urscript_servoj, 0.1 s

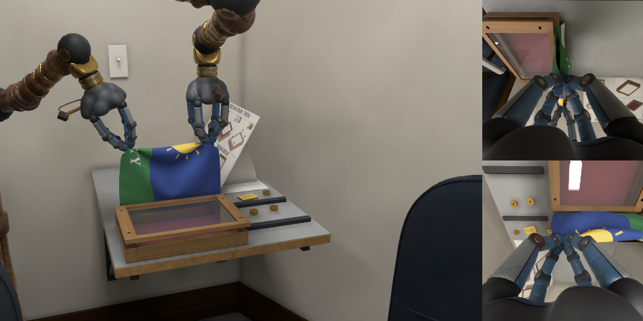R joints 97 84 -112 127 71 -76 -48, 419 -504 244, 0 0 -100, 14 99 0, 5, tips 0 -12 179, 11 0 180, 0 12 180, -10 -1 179. L joints -14 31 -77 118 15 -105 2, 277 -311 244, 24 -33 -91, 18 94 -29, 3, tips 0 11 179, 9 0 179, -2 -11 179, -9 1 179. Torso joints 504. Base. Camera -886 -980 587, 92 26 -29, 28 -96 1
servoj([1.6964, 1.4701, -1.9615, 2.2193, 1.2415, -1.3247, -0.8463]) # right
rq_move(249) # right
set_thumb([0.000, -0.012, 0.179]) # right
set_index([0.011, 0.000, 0.180]) # right
set_middle([0.000, 0.012, 0.180]) # right
set_ring([-0.010, -0.001, 0.179]) # right
servoj([-0.2365, 0.5417, -1.3454, 2.0638, 0.2677, -1.8347, 0.0424]) # left
rq_move(252) # left
set_thumb([0.000, 0.011, 0.179]) # left
set_index([0.009, 0.000, 0.179]) # left
set_middle([-0.002, -0.011, 0.179]) # left
set_ring([-0.009, 0.001, 0.179]) # left
set_torso([0.504])
set_base([0.000, 0.000, 0.0000])

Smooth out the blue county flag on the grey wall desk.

servoj([1.7253, 1.4819, -1.9632, 2.2277, 1.2492, -1.3223, -0.8691]) # right
rq_move(255) # right
set_thumb([0.000, 0.011, 0.164]) # right
set_index([-0.024, 0.000, 0.154]) # right
set_middle([0.000, -0.022, 0.156]) # right
set_ring([0.022, 0.000, 0.155]) # right
servoj([-0.2749, 0.5460, -1.3330, 2.0555, 0.2652, -1.8366, 0.0632]) # left
rq_move(255) # left
set_thumb([0.000, -0.012, 0.164]) # left
set_index([-0.024, 0.000, 0.154]) # left
set_middle([0.000, 0.021, 0.155]) # left
set_ring([0.022, 0.000, 0.156]) # left
set_base([0.000, 0.000, -0.0005])
